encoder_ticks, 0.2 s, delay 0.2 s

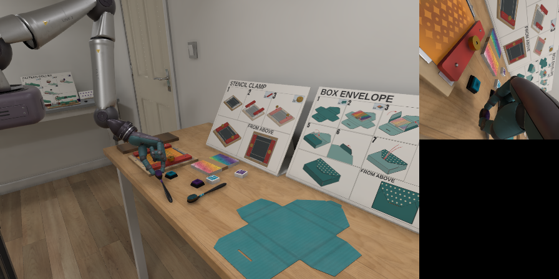R joints -16 71 -11 122 42 -50 -28, 418 -109 48, -8 -57 -82, 99 -14 0, 6, tips 15 31 124, 16 60 126, 7 44 67, -10 42 60, -21 40 54. Torso joints 833. Base. Camera 119 -914 419, 50 80 -32, 83 -55 -8
1869,2856,1919,3434,2525,1484,1732,6,15,31,124,16,60,126,7,44,67,-10,42,60,-21,40,54,833,0,0,2048

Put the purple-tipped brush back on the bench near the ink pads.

1862,2919,1935,3387,2543,1471,1742,0,16,36,123,17,55,125,7,44,67,-10,42,59,-21,40,54,833,0,0,2048
